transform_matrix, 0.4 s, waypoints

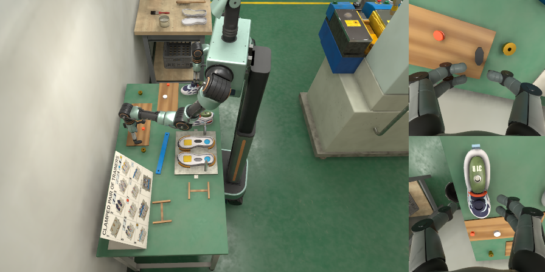R 250 -295 992, 0 0 -100, -9 100 0, 72, tips 0 -45 145, 12 44 147, -12 44 147. L 546 197 941, 0 0 -100, -40 92 1, 32, tips 0 25 129, 12 -24 131, -12 -24 131. Base. Camera 21 1017 2323, 7 -54 -84, -99 -16 2
right matrix: -0.996 -0.093 0.000 0.250 -0.093 0.996 0.004 -0.295 0.000 0.004 -1.000 0.992; gripper: 0.072; thumb: 0.000 -0.045 0.145; index: 0.012 0.044 0.147; middle: -0.012 0.044 0.147
left matrix: -0.917 -0.400 -0.002 0.546 -0.400 0.917 0.005 0.197 0.000 0.005 -1.000 0.941; gripper: 0.032; thumb: 0.000 0.025 0.129; index: 0.012 -0.024 0.131; middle: -0.012 -0.024 0.131
base: 0.000 0.000 0.000

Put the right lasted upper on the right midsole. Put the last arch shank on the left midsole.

right matrix: -0.996 -0.093 -0.001 0.247 -0.093 0.996 0.003 -0.294 0.001 0.003 -1.000 0.939; thumb: 0.000 -0.046 0.145
left matrix: -0.913 -0.408 -0.005 0.540 -0.408 0.913 -0.006 0.199 0.007 -0.003 -1.000 0.897; index: 0.012 -0.023 0.130; middle: -0.012 -0.023 0.130
base: -0.001 0.000 0.001
